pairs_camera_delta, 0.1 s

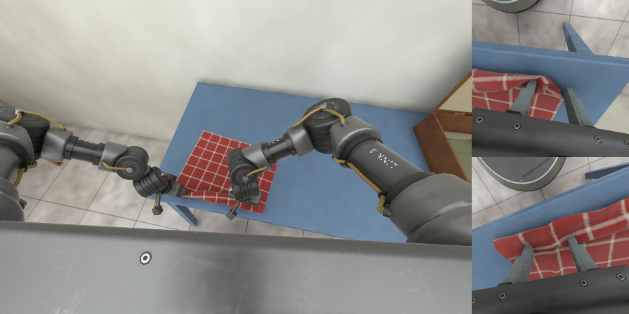R 35 167 751, 4 38 92, -95 -28 16, 58. L -238 131 772, 8 27 96, -95 -28 16, 48. Base. Head 3 60. Camera 754, 0 -50 -87

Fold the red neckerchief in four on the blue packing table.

R: position x=+2 y=+0 z=-1 | L: position x=-2 y=+1 z=-2 rotation rx=+0.0 ry=+0.1 rz=+0.0 | base forward=+0 left=+0 turn_left=+0.0
